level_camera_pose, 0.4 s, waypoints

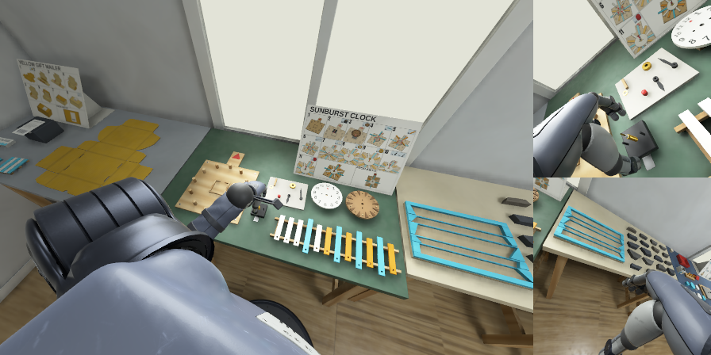R 563 461 -145, 0 100 0, 63 0 78, 96, tips 15 -12 123, 21 106 124, 4 106 125, -13 107 122, -28 104 102. L -29 645 390, 0 100 0, -27 0 -96, 68, tips 15 -5 125, 24 -88 125, 6 -88 125, -10 -40 66, -21 -39 60. Base. Head 39 52. Camera 703, 0 78 62, 100 0 0
R641615214500600500563500578096t500500500i500500500m500500500r500500500l500500500 L493661347500600500473500404068t500500500i500500500m500500500r500500500l500500500 B500500500 E500500

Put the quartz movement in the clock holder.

L493667347500600500473500404057t500489500i500506500m500506499r500500499l500500499
